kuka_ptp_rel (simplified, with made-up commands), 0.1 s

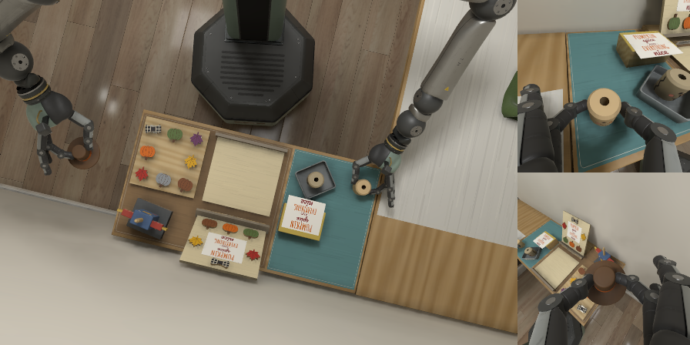R joints 141 2 125 125 74 -2 -145, 523 -358 381, 64 36 -68, 49 -87 1, 26, tips 0 -22 144, 23 78 145, 0 22 146, -23 78 145. L joints 15 70 -60 94 3 2 152, 551 367 39, 72 -38 -58, -46 -89 0, 41, tips 0 30 144, 23 -93 137, 0 -28 146, -23 -94 136. Torso joints 824. Base. Camera 615 48 1454, -6 0 -100, -6 100 1

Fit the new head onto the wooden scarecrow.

R: GRIP(11.4)
L: PTP_REL {A1 0.01, A2 0.63, A3 0.23, A4 0.78, A5 -0.20, A6 -0.26, A7 0.33}
L: GRIP(26.2)
